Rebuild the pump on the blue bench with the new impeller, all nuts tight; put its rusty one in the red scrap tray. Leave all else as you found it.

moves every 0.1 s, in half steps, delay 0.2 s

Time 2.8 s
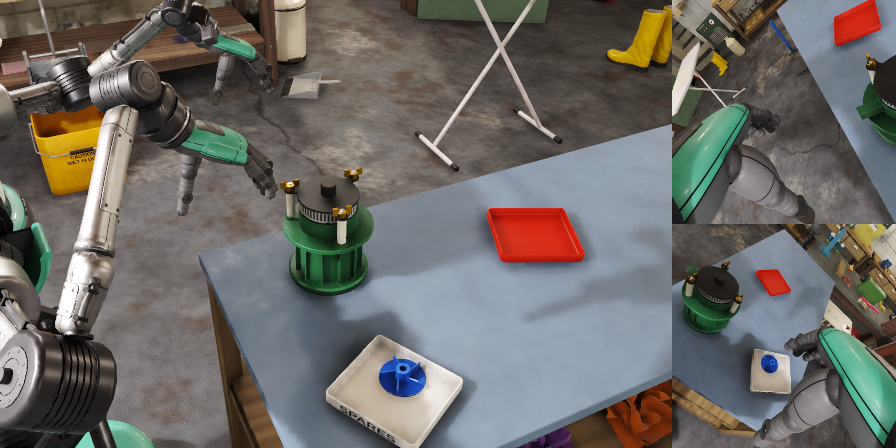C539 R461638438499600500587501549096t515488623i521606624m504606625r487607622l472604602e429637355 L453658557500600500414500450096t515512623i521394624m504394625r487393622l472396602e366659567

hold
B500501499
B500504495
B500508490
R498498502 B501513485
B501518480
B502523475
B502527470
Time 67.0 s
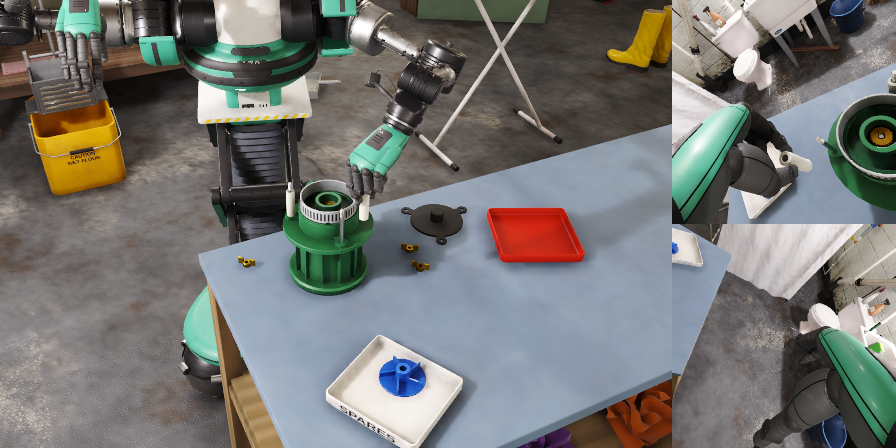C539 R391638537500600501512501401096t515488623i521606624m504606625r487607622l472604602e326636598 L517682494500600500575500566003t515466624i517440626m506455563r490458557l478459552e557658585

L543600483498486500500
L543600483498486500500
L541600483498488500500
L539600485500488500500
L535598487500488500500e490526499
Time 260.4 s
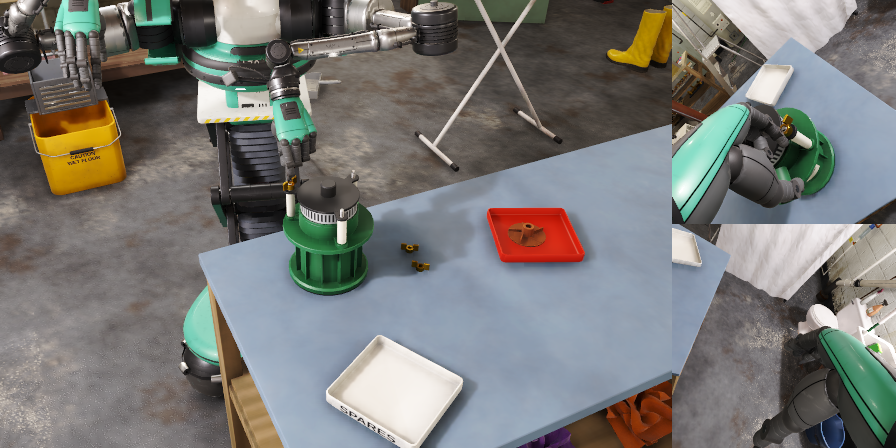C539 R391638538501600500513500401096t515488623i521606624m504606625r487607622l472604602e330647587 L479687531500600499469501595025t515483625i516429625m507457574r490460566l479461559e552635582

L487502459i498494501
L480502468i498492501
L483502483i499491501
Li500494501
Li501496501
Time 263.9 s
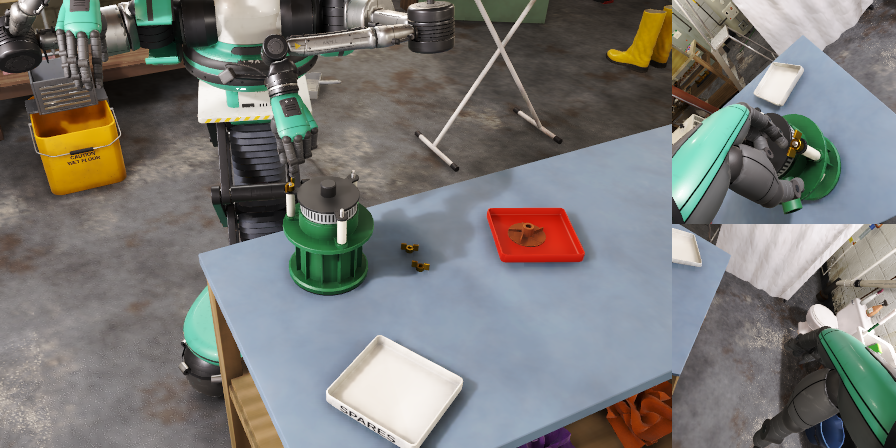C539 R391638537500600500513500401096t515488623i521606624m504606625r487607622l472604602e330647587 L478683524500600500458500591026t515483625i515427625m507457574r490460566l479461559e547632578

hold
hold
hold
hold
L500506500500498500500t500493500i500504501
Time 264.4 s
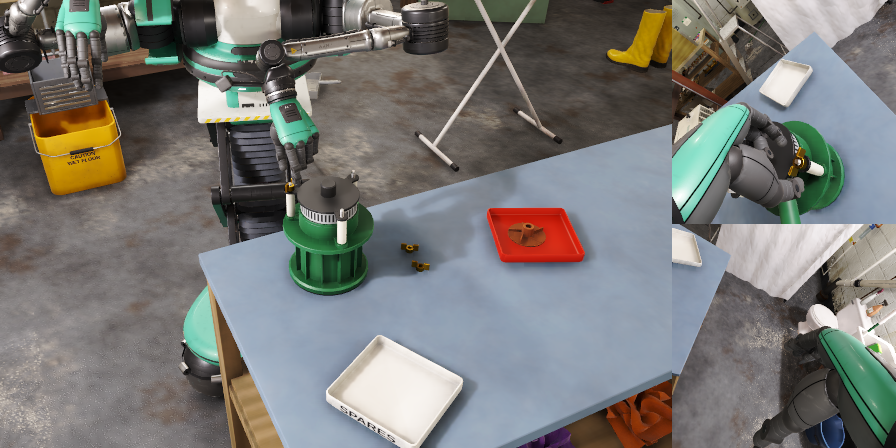C539 R391638537500600500513500401096t515488623i521606624m504606625r487607622l472604602e330647587 L478683521500600500454500589027t515483625i515425625m507457574r490460566l479461559e546632577

L500510500t500488500i500510501
L500512500500498500500t501495499i501503500
L500512500500498500500t500492498i501507498m500500497r500500497l500499498
L500512500t500500499i500502500m500500501r499500500l500500501
L500512500500496498500t500496499i500506499m499500500r499500500l501500500
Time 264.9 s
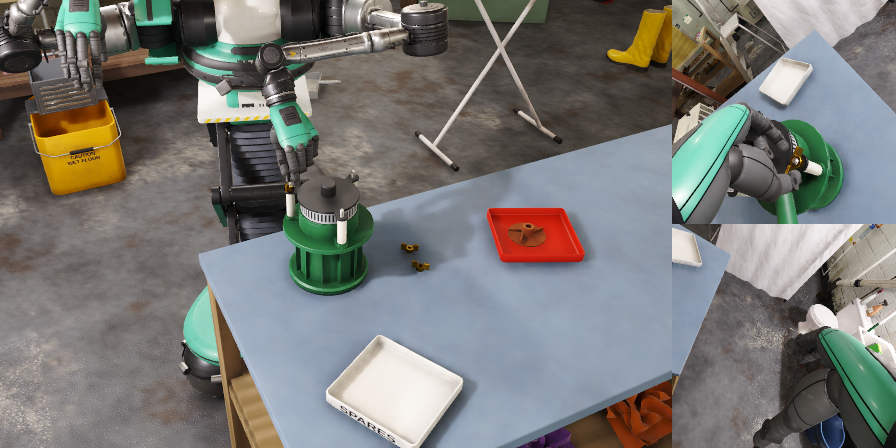C539 R391638537500600500513500401096t515488623i521606624m504606625r487607622l472604602e330647587 L478685521500600500452500588014t515474624i515432625m507457573r490460565l479461559e545633576

L500512500t500496500i500505500m500500498r500499498l501499498
L500512500500500500500r500500497l501500497
L500508500500520500500t500502501i500499501m500500502r500500502l500500501
L500502502500546500500t500501500i499500500m500500503r500500503
L502500502500574500500t500502501i500498501r500500502l500500502e555508542
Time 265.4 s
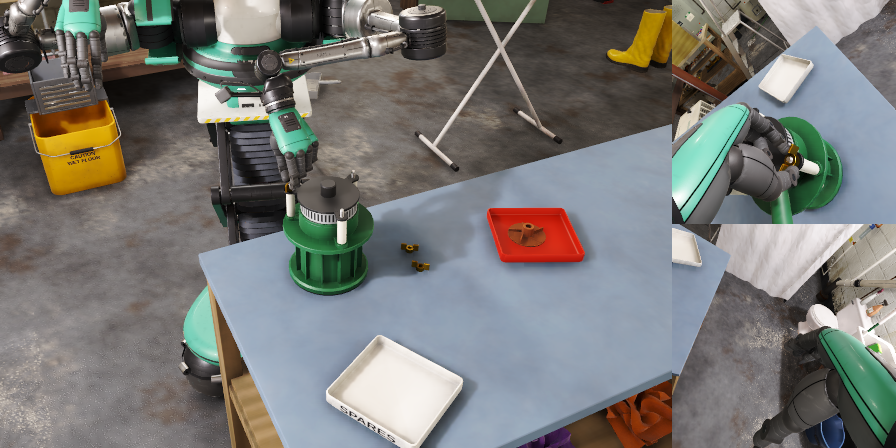C539 R391638537500600500513500401096t515488623i521606624m504606625r487607622l472604602e330647587 L478688521500600500455500589007t515469624i515437625m507457571r490460563l479461557e545635576

L502498502500592502500i500499500r500500501l500500501
L504498502500602502500i500499500
L502500502500604502500e548516550
L502500500500602500500
L500498500500600500500t499500500i500502500
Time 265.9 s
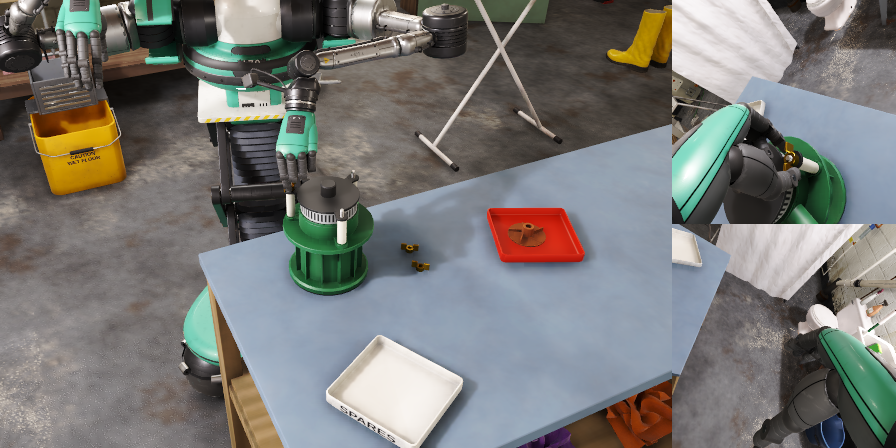C539 R391638537500600500513500401096t515488623i521606624m504606625r487607622l472604602e330646587 L479688521500600500529500596011t516471625i515433626m507457574r490460566l478461560e559638588

L500498500500600500500
L500498498500598502500i501503499
L500500500500586502500
L500498502500572502500t498500499i501503499
L500498502500562500500
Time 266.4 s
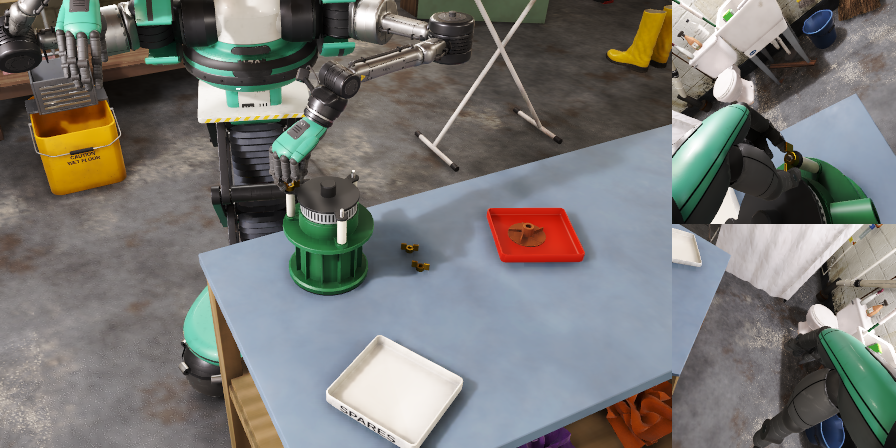C539 R391638537500600500513500401096t515488623i521606624m504606625r487607622l472604602e330647587 L479688521500600500590500544011t517471625i515434625m507457574r490460566l478461560e560644588

L500498502500560500500i501504499e472508470
L500498502500560500500i500503499
L500498502500560500500t498495499i501506499m500500499r500500499l501500499
L500498502500558500500t498494499m500500497r500500497l501500497
L500498502500558498500t498494499
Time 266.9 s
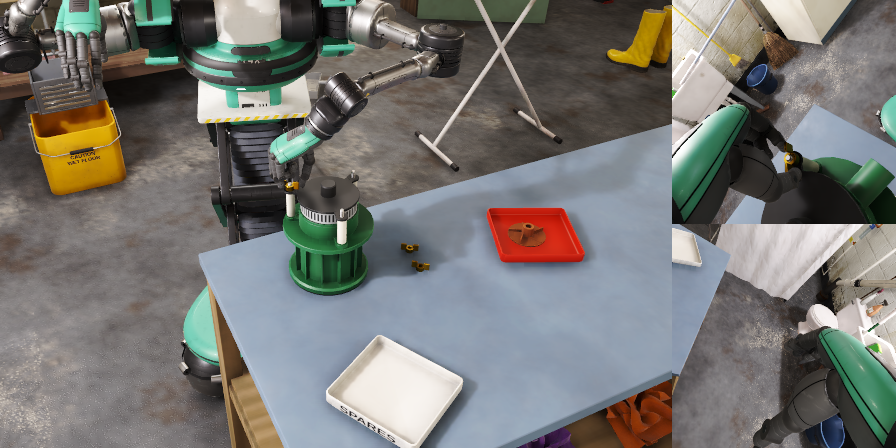C539 R391638537500600500513500401096t515488623i521606624m504606625r487607622l472604602e330647587 L479688520500600500600500493012t517472624i515434625m507457574r490460566l479461559e553647581

L500498504500548498500i501507498m500500497r500500497l500500497
L500498504500534498500m500500497r500500497l500500498
L502498504500520498500
Lm500500497r500499498l500499498
hold
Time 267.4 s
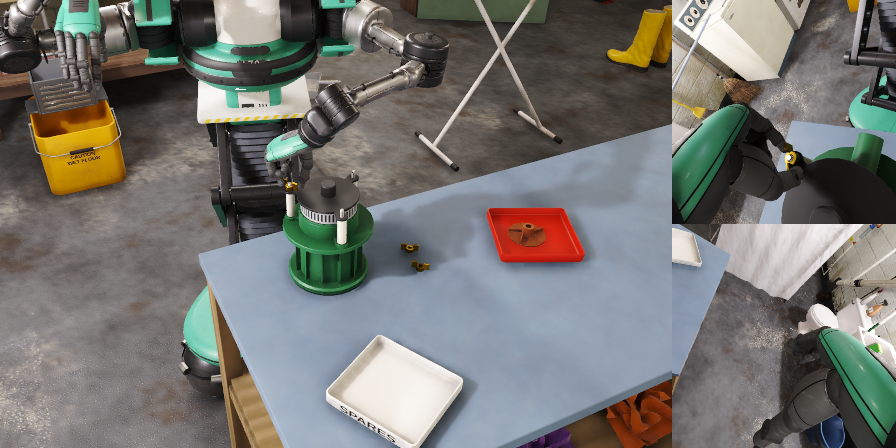C539 R391638537500600500513500401096t515488623i521606624m504606625r487607622l472604602e330647587 L479688520500600500592500460011t520471624i515434625m507456569r490460561l479461555e546648575

hold
L502498506500486500500i501506499r500499499e515492511
L502492506500472500500t496499499i501503499m499500502r500500501l501500502
L504476506500476500500t496504500i500497500m499500505r500500502l500501504
L504460504t497507500i500495500
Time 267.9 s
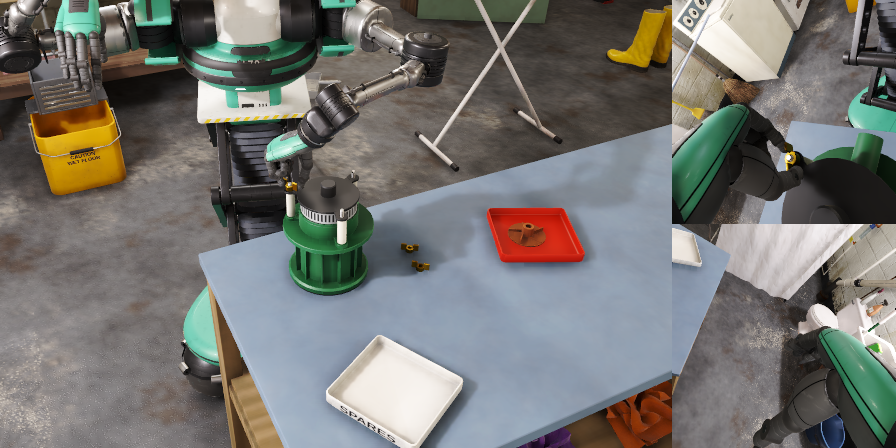C539 R391638537500600500513500401096t515488623i521606624m504606625r487607622l472604602e330646587 L479688520500600500595500468010t518471624i515434625m507457567r490459560l479460554e548647576

L512456505500492498500i500496500m500499504r500500502l500500503
L524464504500484498500m500500502r500500502
L544478507498472500500m500500502r500500502l501500502
L559488511498466500500r500500502
L571496516500462500500e558494559
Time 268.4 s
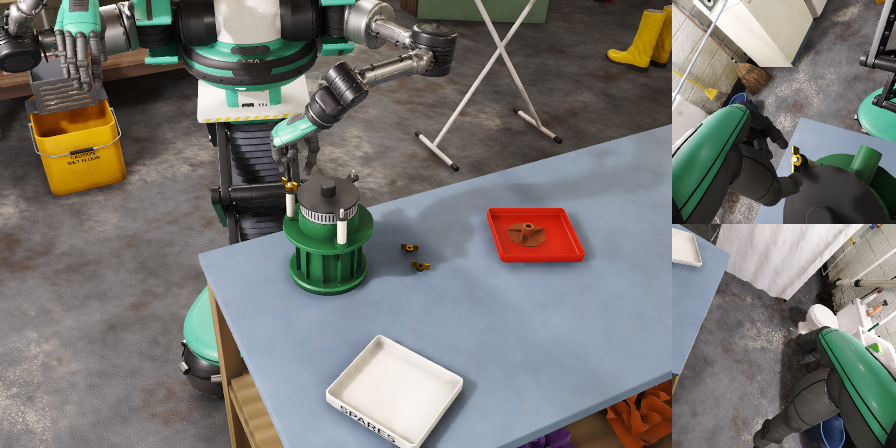C539 R391638537501600500513500401096t515488623i521606624m504606625r487607622l472604602e330646587 L483679521500600500598500481019t515477624i515429625m506457573r490459564l479461559e553645581

L573500516500462500500r500501501e554494560
L571504514500460500500r500501501e551498566
L569504513500460500500
L569508513500462500500
L569514515500462500500
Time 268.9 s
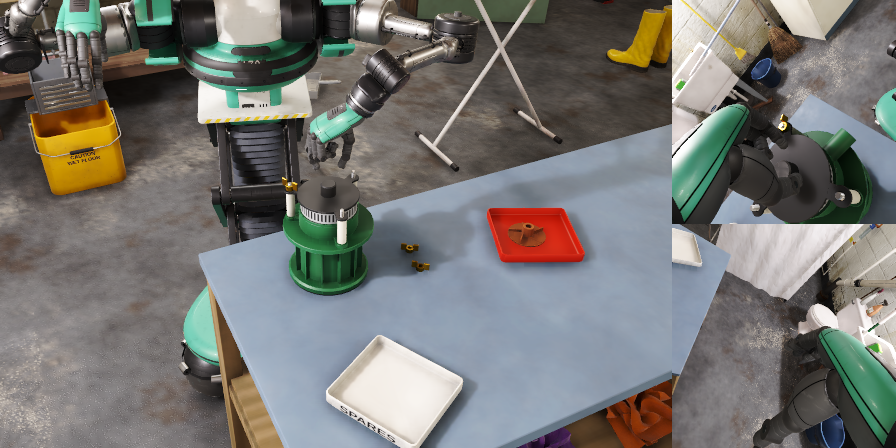C539 R391638537500600500513500401096t515488623i521606624m504606625r487607622l472604602e330647587 L501679525500600499599500515020t515477624i515429625m506457574r490460566l479461560e566644596

L567518513500462500500
L565524513500462500500
L561532511500462500500
L559538513502462500500
L553542512500462500500
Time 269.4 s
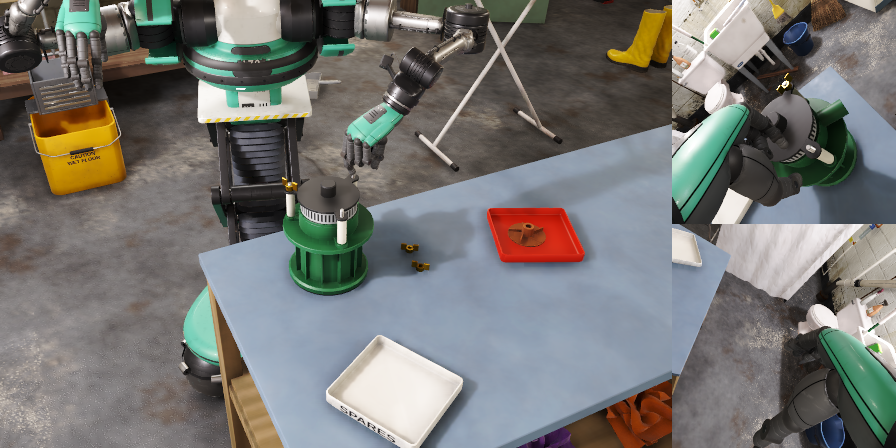C539 R391638537500600500513500401096t515488623i521606624m504606625r487607622l472604602e330647587 L518685528500600499588500547020t515477624i515429625m506457574r490460566l479461560e574646612

L549548510500462500500
L544552507500460500500
L540558507500460500500
L536560507500462500500
L532562506500462500500
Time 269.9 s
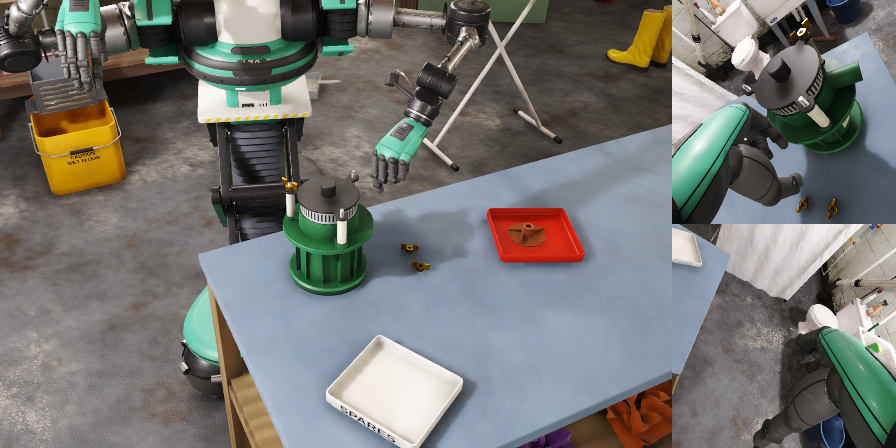C539 R391638537500600500513500401096t515488623i521606624m504606625r487607622l472604602e330647587 L530697530500600500567500574020t515477624i515429625m506457574r490460566l479461560e577648625

L530564506500462498500
L528566506498462498500
L526566506498462500500
L526566506500462500500
L526566506500460500500
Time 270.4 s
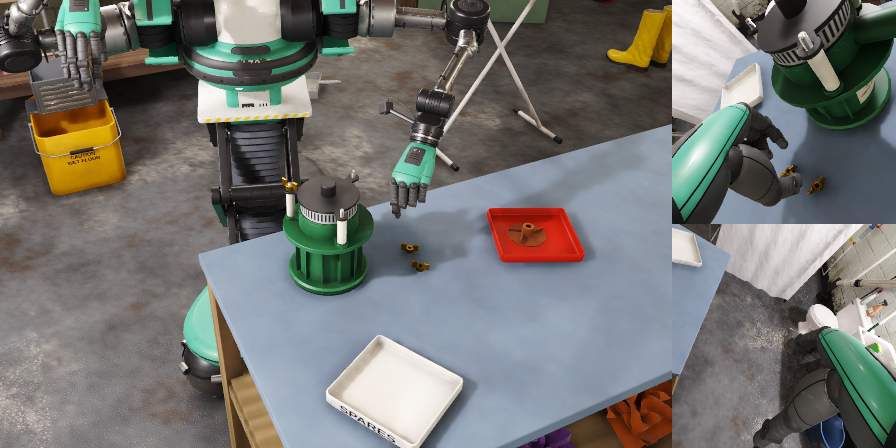C539 R391638537500600500513500401096t515488623i521606624m504606625r487607622l472604602e330647587 L538714532500600500539500592020t515477624i515429625m506457574r490460566l479461560e577650631

L522564504500462500500
L516556503500466500500
L512546503500474500500
L506526500498484500500
hold
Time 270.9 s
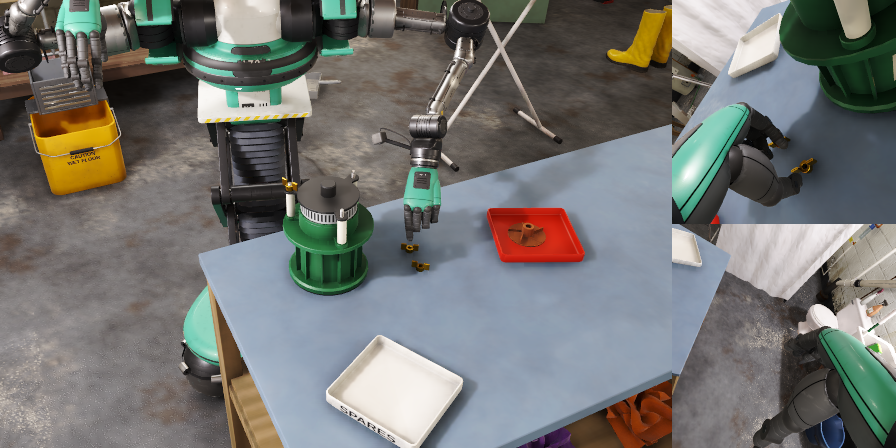C539 R391638537500600500513500401096t515488623i521606624m504606625r487607622l472604602e330647587 L543729533500600500510500599020t515477624i515429625m506457574r490460566l479461560e577652630

hold
hold
hold
L500516500500504500500
L498534502500508500500
L498544502502510498500e499504484
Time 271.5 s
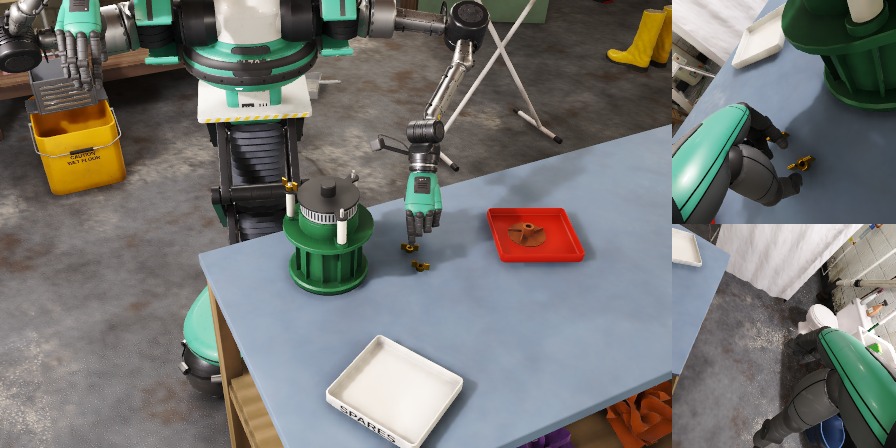C539 R391638537500600500513500401096t515488623i521606624m504606625r487607622l472604602e330647587 L543731532500600499508501600020t515477624i515429625m506457574r490460566l479461560e577653630

L500538500500510500500
L500522498
L500510502500502500500
hold
Li500501500
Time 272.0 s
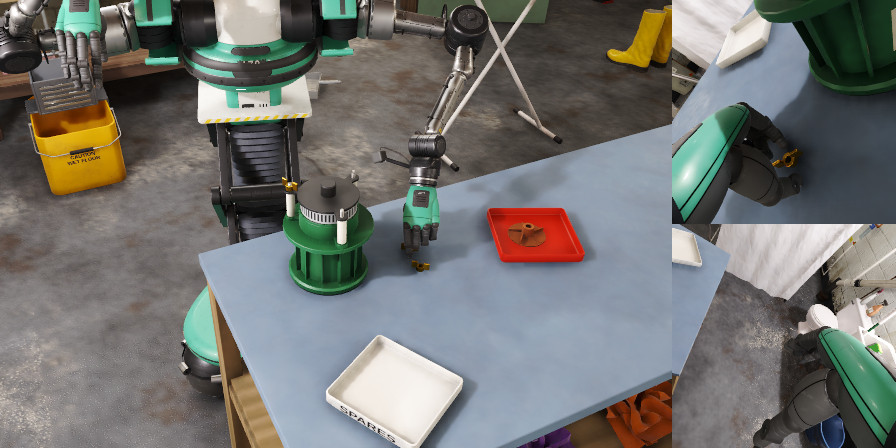C539 R391638537500600500513500401096t515488623i521606624m504606625r487607622l472604602e330647587 L543739533500600499515501599020t515477624i515429625m506457574r490460566l479461560e577654627

hold
hold
L502502500
hold
hold
Li500501500
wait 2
Lt500496500i500505500
hold
Lt500496500i500506500
Lt499496500i500506500
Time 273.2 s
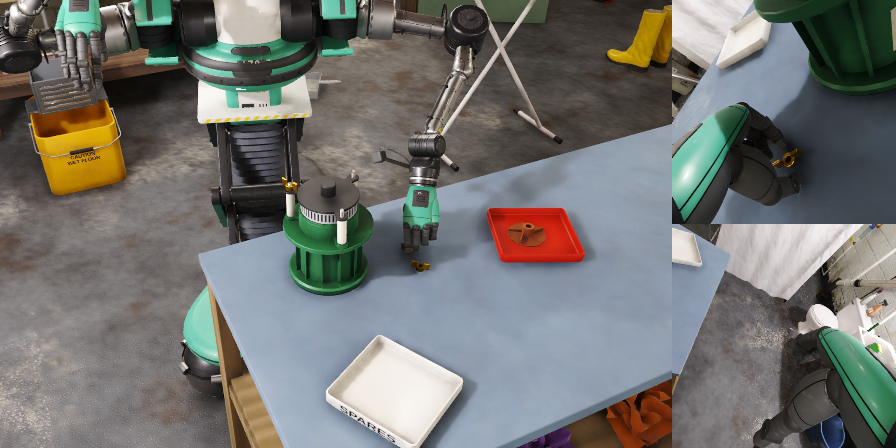C539 R391638537500600500513500401096t515488623i521606624m504606625r487607622l472604602e330647587 L543738533500600499515501599016t515475624i515431626m506457574r490460566l479461560e577654627

Li500507499
Lt500497500i501507499
Lt500496500i501507499
hold
Lt500496500i500504500
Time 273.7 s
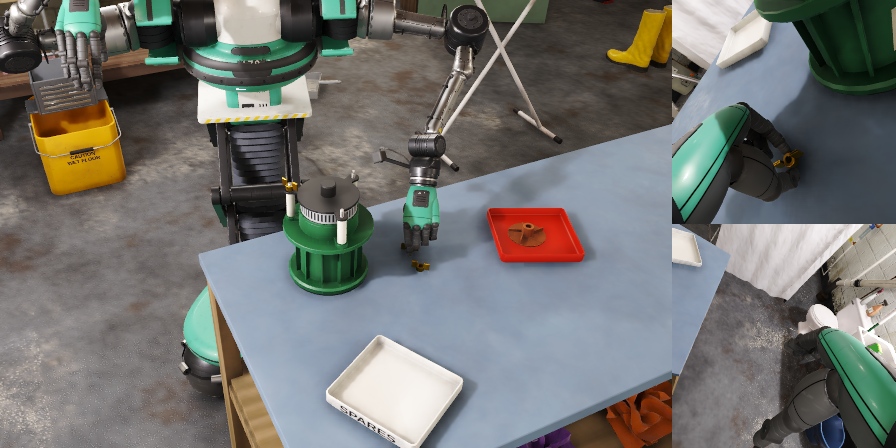C539 R391638537500600500513500401096t515488623i521606624m504606625r487607622l472604602e330647587 L543739533500600499514501599008t515470624i516438625m506457574r490460566l479461560e577654627

Lt500498499i500502499
Lt501495498i501505498m500500498r500500498l500500498
Lm500500497r500500497
Lt501494499i501505499m500500497l500500497
Lm500500497r500500497
L498490500m500500497r500500497l501500498
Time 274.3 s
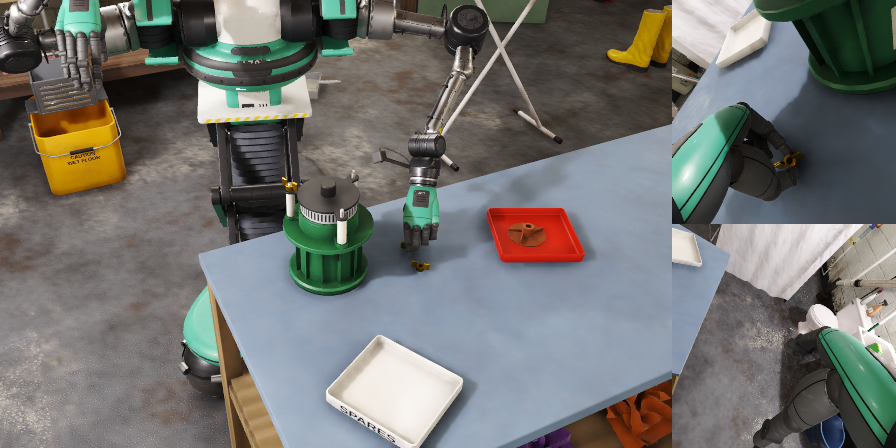C539 R391638537500600500513500401096t515488623i521606624m504606625r487607622l472604602e330647587 L543739533500600500514500599006t515469624i516441625m506456572r490460563l479461558e577654627

L498470500500498500500m500500497l501499498
L490440497500492500500t500496499i500504499m500500497r500499498l500499498
L478414498500486500500
L466396499500482500500m500500499
L460388499500478500500m500500501r499499500
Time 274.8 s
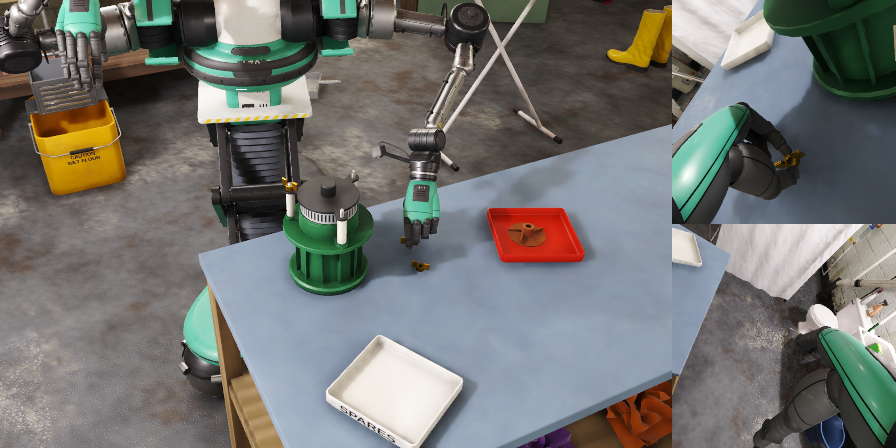C539 R391638537500600500513500401096t515488623i521606624m504606625r487607622l472604602e330647587 L541731533500600500511500599005t515469624i516440625m506456567r490459560l479460555e577652629

L454388498500476500500
L454388498500476500500
L452388498500478500500t501495499
L450388498502478500500t501494499i501506499m500500499e495480456
L446394500502478500500e492474445
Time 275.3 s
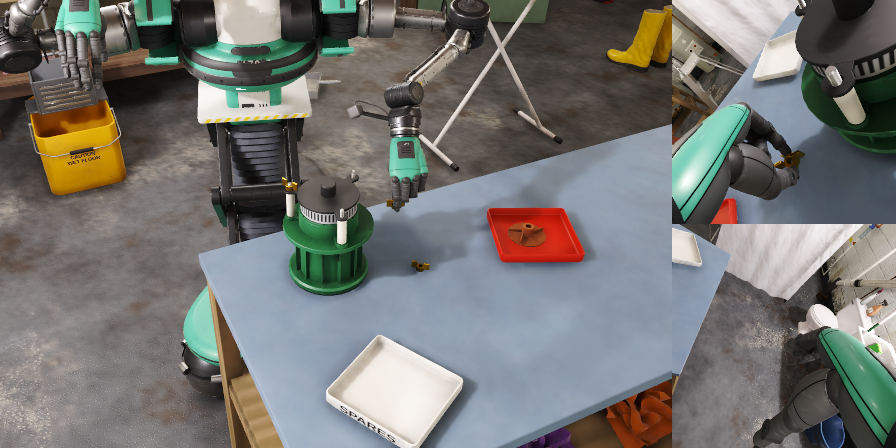C539 R391638537500600500513500401096t515488623i521606624m504606625r487607622l472604602e330647587 L531703533500600499491501600006t515469624i516440625m506456568r490459560l478460554e577649627

L442404498500478500500i501506498r500500499l500500499e487474435
L442432500500482500500m500500499e483480434
L448466498500486500500e482486442
L454496498502488500500
L460518499502490500500t500496499i501504499
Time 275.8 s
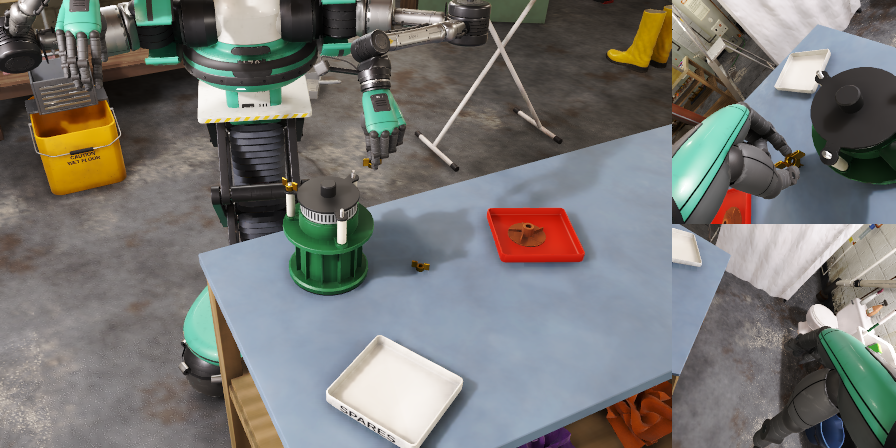C539 R391638537500600500513500401096t515488623i521606624m504606625r487607622l472604602e330647587 L517681533500600499474501597005t515469625i516441625m506456567r490459559l478460554e574644612

L470522500500494500500m500500501r500500501l501500501
hold
L496504500i500504499
hold
hold
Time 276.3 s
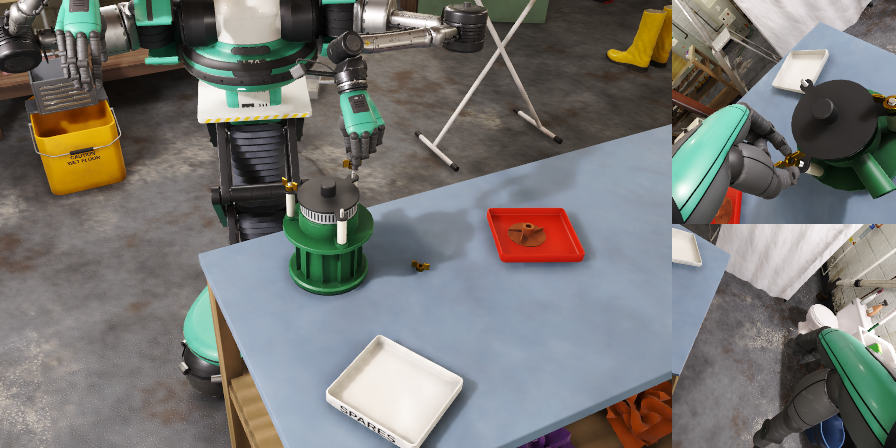C539 R391638537500600500513500401096t515488623i521606624m504606625r487607622l472604602e330647587 L510684532500600499468501595006t515469625i516440625m506456567r490459560l479460554e571644606

hold
L502502498504500502500
L504506498506500506500
L504508498
L502508500
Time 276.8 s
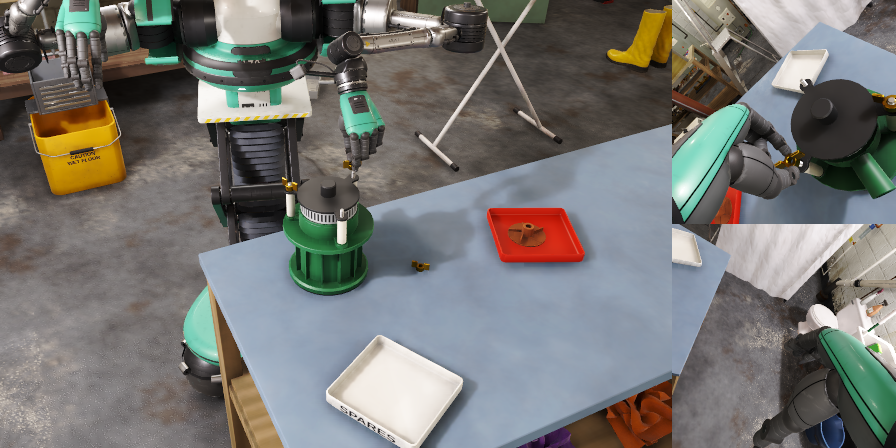C539 R391638537500600500513500401096t515488623i521606624m504606625r487607622l472604602e330647587 L510684532499600501468499595006t515469625i516440626m506456567r490459560l479460555e571644606

L500508500
L498510500
L498510500
L500508502
L500504502
